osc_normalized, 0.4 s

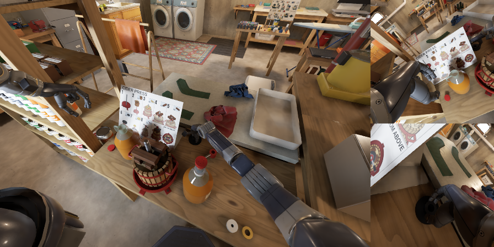R 647 10 783, 0 0 -100, 94 33 0, 34, tips 15 22 124, 24 71 125, 6 72 125, -10 40 60, -21 39 54. L 480 470 1121, -2 -14 -99, -95 30 -3, 37, tips 15 -21 124, 24 -73 126, 6 -73 125, -10 -40 66, -21 -39 60. Base. Camera 113 12 1493, 67 8 -74, 12 -99 0

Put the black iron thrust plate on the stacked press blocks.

[-0.010, 0.005, 0.186, 0.000, 0.000, 0.000, 0.60, 0.000, 0.000, 0.000, 0.004, 0.007, 0.000, 0.000, 0.000, 0.000, 0.001, 0.010, -0.017, -0.005, 0.012, -0.018, 0.000, 0.000, 0.000, 0.000, 0.000, 0.000, 0.23, 0.000, 0.000, 0.000, 0.000, 0.000, 0.000, 0.000, 0.000, 0.000, 0.000, 0.000, 0.000, 0.000, 0.000, 0.000, 0.000, 0.000, 0.000]
